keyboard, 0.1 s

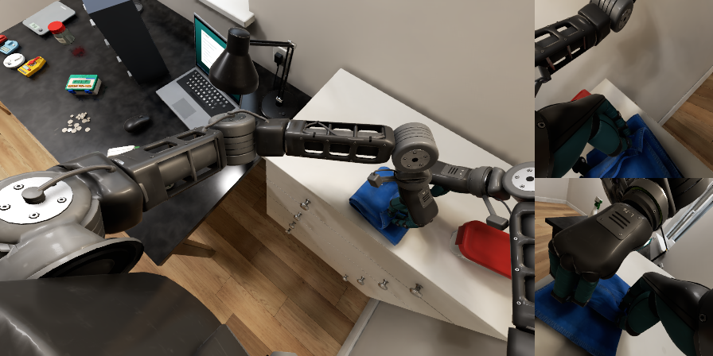R 388 569 187, -1 100 -1, -74 0 68, 4, tips 18 38 123, 21 58 125, 4 56 124, -12 52 122. L 324 562 112, 1 100 0, -61 0 79, 0, tips 16 -39 124, 21 -55 126, 4 -53 124, -13 -49 122. Base. Head 47 69. Camera 806, 0 93 36, 100 0 0

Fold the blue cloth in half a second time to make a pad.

R> d2 r1 s3 x4 middle 1 0 1 L> d2 s3 x1
